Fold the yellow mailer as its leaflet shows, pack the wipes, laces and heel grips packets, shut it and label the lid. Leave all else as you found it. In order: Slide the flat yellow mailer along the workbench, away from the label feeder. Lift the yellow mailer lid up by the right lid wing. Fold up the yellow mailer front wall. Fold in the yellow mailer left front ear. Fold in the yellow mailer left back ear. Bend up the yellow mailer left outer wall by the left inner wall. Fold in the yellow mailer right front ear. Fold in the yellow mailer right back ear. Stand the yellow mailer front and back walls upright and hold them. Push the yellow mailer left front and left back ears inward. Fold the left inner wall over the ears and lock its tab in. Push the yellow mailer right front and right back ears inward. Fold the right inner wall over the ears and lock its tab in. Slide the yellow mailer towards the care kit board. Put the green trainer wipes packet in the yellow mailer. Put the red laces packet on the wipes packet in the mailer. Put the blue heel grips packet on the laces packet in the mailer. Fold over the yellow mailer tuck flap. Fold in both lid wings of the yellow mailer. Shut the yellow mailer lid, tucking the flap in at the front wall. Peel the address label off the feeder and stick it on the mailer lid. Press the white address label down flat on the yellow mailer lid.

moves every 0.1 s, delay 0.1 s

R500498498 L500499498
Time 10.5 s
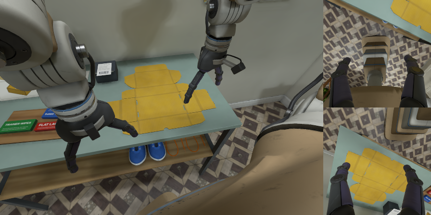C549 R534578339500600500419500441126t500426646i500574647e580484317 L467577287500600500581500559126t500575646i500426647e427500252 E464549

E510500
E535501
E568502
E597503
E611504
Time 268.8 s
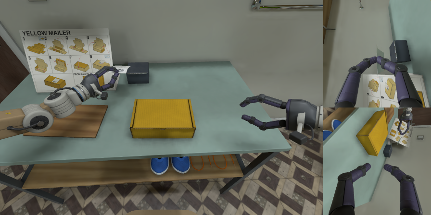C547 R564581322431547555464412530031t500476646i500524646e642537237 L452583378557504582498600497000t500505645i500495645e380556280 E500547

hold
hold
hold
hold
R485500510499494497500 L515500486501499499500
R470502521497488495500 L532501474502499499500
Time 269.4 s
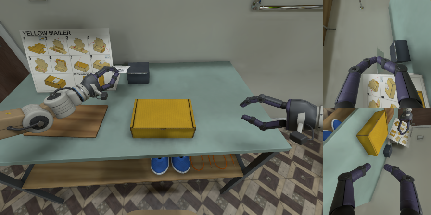C547 R564581323431547555464412530031t500476646i500524646e642537237 L452583378557504582498600497000t500505645i500495645e380556280 E500547

R464503527496487493500 L539502471501499498500
R465502527495488492500 L540502471
R465500526495488491500 L539501470e517514507
R464500525495489490500 L538500470500499499500e519514508
R462500525495490489500 L539500468499499499500e521516508
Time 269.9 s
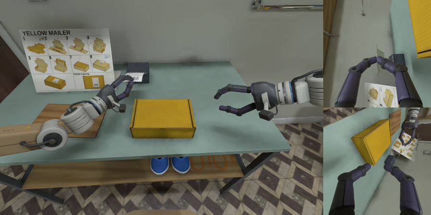C547 R547583335427559534447419526031t500477646i500524646e632540267 L472584363556502583500600498000t500505645i500495645e385563281 E500547

R461499524496490488500 L539499467498500499500
R461498521496491487500e445475548 L536499468497501499500
R459497519496493486500 L536499467496501500500
R461496517497495486500 L534500467496501500500
R464497513498495487500 L530500470496501500500
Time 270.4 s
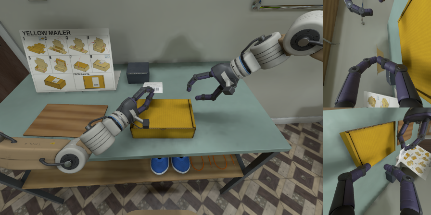C547 R527583348437576516427435521031t500477646i500524646e606530293 L492585347556505583501600493000t500505645i500495645e397572284 E500547

R469497510499496489500 L525500475496501500500e524512502
R474497507500498490500 L521499478496501501500e521508503
R485497503 L512499486
R495498500501500498500
hold
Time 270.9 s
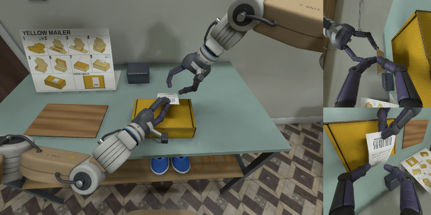C547 R513583353451587510415450518031t500477646i500524646e579520301 L504585335557512581500599486000t500505645i500495645e409579285 E500547

hold
hold
hold
R492502496 L501507498495500499500
R485505494 L502515497490500499500
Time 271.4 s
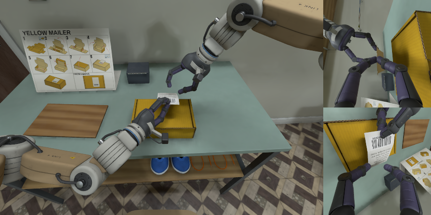C547 R512583353451587510415450518031t500477646i500524646e579520301 L504585335557512581500599486000t500505645i500495645e409579285 E500547

R481506493 L501518497487500500500
R482506493 L501516497485500500500
R483507493 L501515496484500500500
R486509493 L500514495483500500500
R491512492 L500511496483500500500e490484506
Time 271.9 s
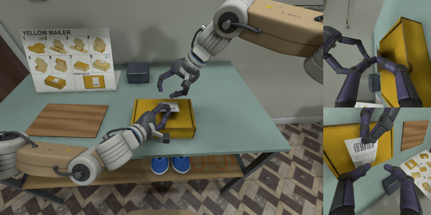C547 R504587351451587510415450518031t500477646i500524646e574523302 L505595334557529577501593464000t500505645i500495645e407577286 E500547

R497513492 L499509497484501501500
R501513494 L500508498486501501500
R501512494 L499508498488500501500
R501510495 L500504498493500500500
R501510497 L500501499t500473482i500541467
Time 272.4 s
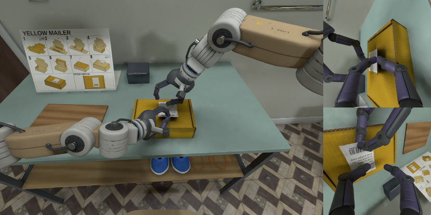C547 R501594348451587510415450518031t500477646i500524646e575528302 L505601333557548567501581441000t500505645i500495645e405572288 E500547

R501510498
R500510498
R500509498
R500508498
R501507498
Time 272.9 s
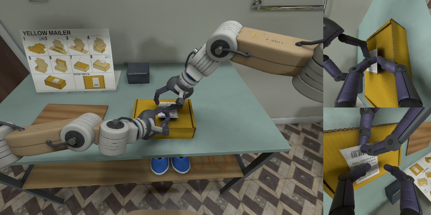C547 R501600347451587510415450518031t500477646i500524646e575532302 L505602333557550565501579439000t500505645i500495645e405572288 E500547

R501506498t500499500
R501505498t500497501
R500503498
Rt500493502
hold
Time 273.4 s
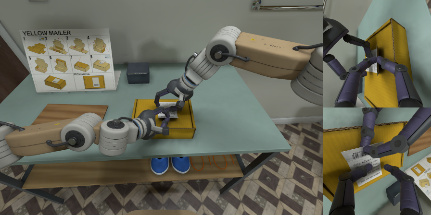C547 R502602347451587511415450518026t500481644i500524646e576533303 L505602333557550565501579439000t500505645i500495645e405572288 E500547

Rt500491503
R500505498t500491503
R500508498t500490503
R500510498t500489504
R499511499t500487504
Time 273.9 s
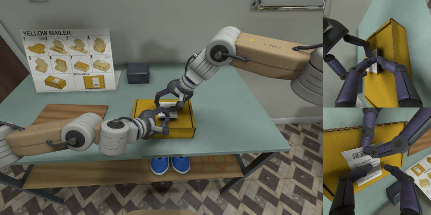C547 R502603347451587511415450518026t500482644i500524646e576534303 L505602333557550565501579439000t500505645i500495645e405572288 E500547

R498512499t500485505
R498512499t500482506
Rt500480507
Rt500477507
Rt500475507
Rt500473508
Rt500472508 L500499499500500500500
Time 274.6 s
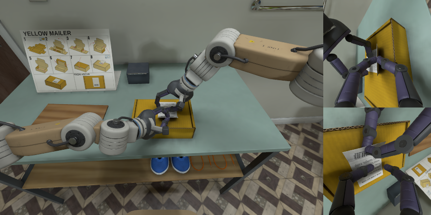C547 R502604348451587511415450518023t500485642i500524646e575534303 L504602334557550565501579439000t500505645i500495645e405572289 E500547

Rt500470507
Rt500470507
Rt500470506
Rt500469506 L500499500
Rt500469506
Rt500468506 Lt500474482i500540467
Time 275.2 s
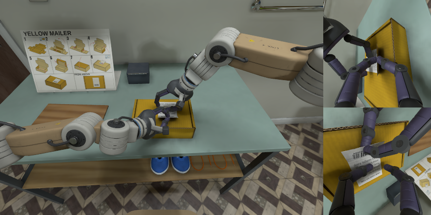C547 R502603348451587511415450518025t500482643i500524646e575534304 L505602334557550565501579439000t500505645i500495645e405572289 E500547

R499513498t500468506 Li500539466
Rt500467506
Lt500475482i500538467
Rt500467505 Lt500476481i500537467
Rt500466505 Li500536468
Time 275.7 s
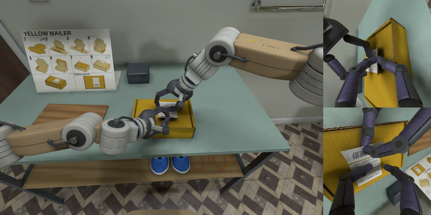C547 R501603348451587511415450518026t500481644i500524646e575534304 L505602334557550565501579439000t500506644i500496644e405572289 E500547

Lt500476482i500535469
Lt500477482i500533470
Rt500466505 Lt500479484i500531473
R500515497 Lt500493493i500513490
Lt500507500i500492502
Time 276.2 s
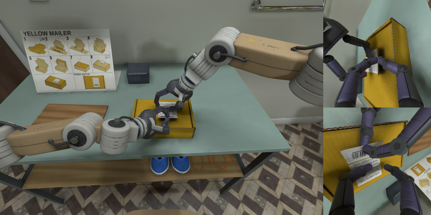C547 R501603348451587511415450517027t500481644i500524646e575534303 L505602335557550565501579439000t500507642i500497642e405572289 E500547

Lt500509500i500489502
Lt500509501i500488503
Rt500465505 Lt500504500i500493502
Lt500499500i500499501
Lt500496500i500502500
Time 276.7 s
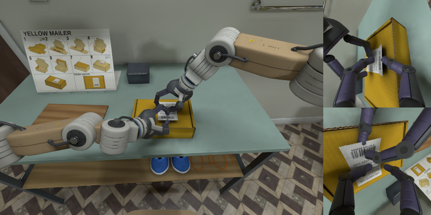C547 R501603348451587511415450517027t500481644i500524646e575534303 L505602335557550565501579439014t500518643i500486644e405572289 E500547

Lt500494500i500503499
Lt500493500i500503499
Rt500465505 Lt500493500i500503500
Lt500494500
Rt500464505 L500498498t500505503i500493503
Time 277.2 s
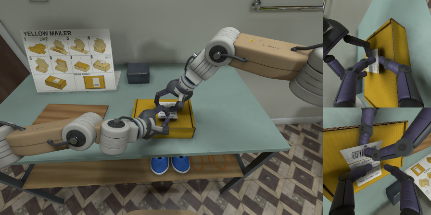C547 R501603348451587511415450517027t500481644i500524646e575534304 L505602334557550565501579439003t500510644i500490644e405572289 E500547

L500495494t500507503i500493503
L500492491t500509503i500493502
L502491489t500506501
L503491487
R500514498 L503491484
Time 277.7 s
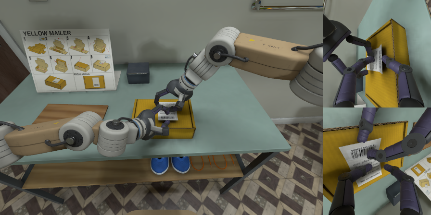C547 R501603347451587511415450518027t500481644i500524646e575534303 L504600332556550566501579439020t500520648i500483647e405572289 E500547

L502491483t500499498
R501514499 L501493487
Rt500465504 L500496494t500499499i500499500
L501496496
L500497496
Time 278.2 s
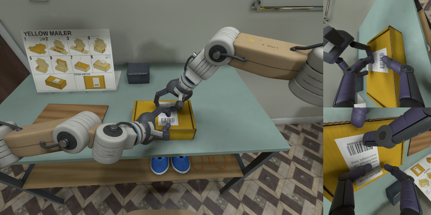C547 R501603348451586511415450517028t500479644i500524646e575534304 L505597327557550565501579439020t500519646i500482647e406572289 E500547

L500498498
Rt500466504
hold
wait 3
L501500499
hold
